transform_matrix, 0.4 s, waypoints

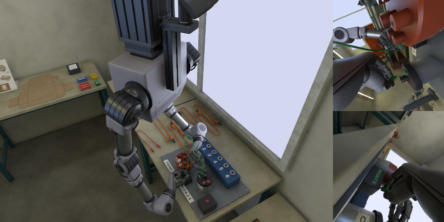R 150 13 900, 48 88 0, -87 48 10, 5, tips 13 36 124, 21 56 125, 5 57 125, -12 43 56, -28 39 51. L 226 51 979, 84 -46 -28, 48 88 -2, 6, tips 16 -36 125, 21 -58 126, 5 -57 125, -12 -43 56, -28 -40 51. Base. Camera 521 -631 1983, -45 62 -64, 83 55 -6
right matrix: -0.087 -0.871 0.484 0.150 0.047 0.482 0.875 0.013 -0.995 0.099 -0.001 0.900; gripper: 0.005; thumb: 0.013 0.036 0.124; index: 0.021 0.056 0.125; middle: 0.005 0.057 0.125; ring: -0.012 0.043 0.056; little: -0.028 0.039 0.051
left matrix: -0.252 0.476 0.843 0.226 0.118 0.879 -0.461 0.051 -0.960 -0.017 -0.278 0.979; gripper: 0.006; thumb: 0.016 -0.036 0.125; index: 0.021 -0.058 0.126; middle: 0.005 -0.057 0.125; ring: -0.012 -0.043 0.056; little: -0.028 -0.040 0.051
base: 0.000 0.000 0.000

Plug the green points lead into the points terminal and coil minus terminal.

right matrix: -0.092 -0.871 0.483 0.149 0.040 0.482 0.875 0.011 -0.995 0.100 -0.010 0.893; gripper: 0.000; thumb: 0.019 0.066 0.110; index: 0.020 0.043 0.119; middle: 0.005 0.043 0.118; ring: -0.012 0.042 0.056; little: -0.027 0.039 0.051
left matrix: -0.251 0.477 0.842 0.225 0.116 0.879 -0.463 0.051 -0.961 -0.018 -0.276 0.979; gripper: 0.000; thumb: 0.017 -0.048 0.120; index: 0.020 -0.051 0.123; middle: 0.005 -0.052 0.123; ring: -0.012 -0.042 0.056; little: -0.027 -0.040 0.051
